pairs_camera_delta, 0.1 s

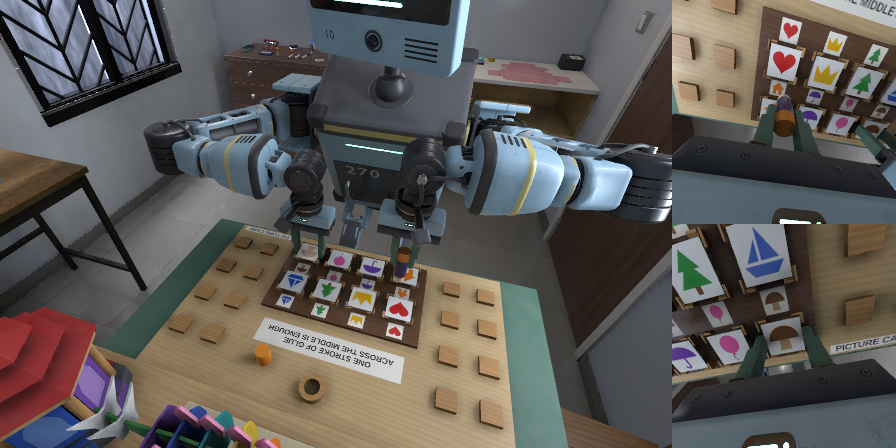R -63 59 772, -2 77 64, -96 -20 21, 49. L 132 70 648, -2 77 64, -96 -20 21, 24. Base. Camera 1434, 2 -77 -64

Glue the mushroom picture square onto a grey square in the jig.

R: grip=+15 | L: position x=+0 y=+0 z=+0 grip=-8 | base forward=+0 left=+0 turn_left=+0.0
